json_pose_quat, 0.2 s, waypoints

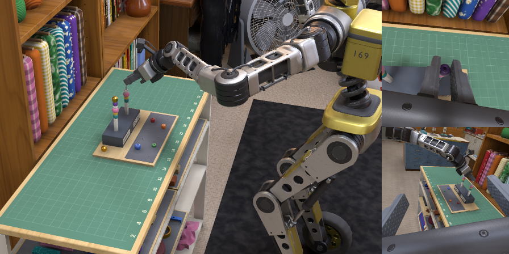R 325 -109 1120, 13 99 -9, 91 -8 41, 110. L 586 354 921, 77 6 -63, 7 -100 0, 15. Camera -361 1791 1864, 38 -75 -55, -88 -47 4
{"right": {"position": [0.325, -0.109, 1.120], "rotation": [0.329, -0.441, -0.592, -0.589], "gripper": 0.110}, "left": {"position": [0.586, 0.354, 0.921], "rotation": [0.014, -0.903, -0.034, -0.429], "gripper": 0.015}}

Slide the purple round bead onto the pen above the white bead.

{"left": {"position": [0.597, 0.354, 0.921], "rotation": [0.017, -0.901, -0.033, -0.432], "gripper": 0.011}}
